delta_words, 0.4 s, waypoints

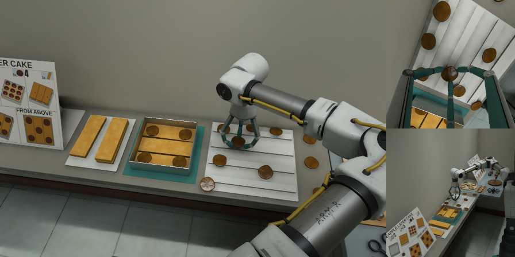R 136 759 577, 1 100 0, -20 0 -98, 41, tips 0 -29 200, 23 13 199, -22 13 200. Base. Camera 1610, -1 77 64, 100 2 0

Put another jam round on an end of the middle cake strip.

R left 153 up 24 near 3 cw 22 tipright 1 close 15t500504499i494497499m506497499 B500500500
